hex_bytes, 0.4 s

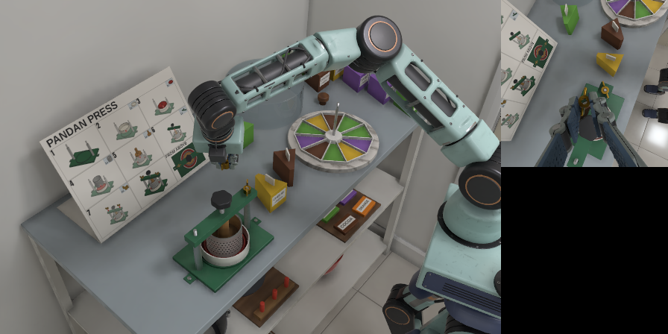R -56 820 875, 4 89 45, 100 -1 -7, 17. Base. Camera 1941, 0 69 72, 100 0 0

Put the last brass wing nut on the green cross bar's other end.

3C36007FC88E8006CDEDA800800800
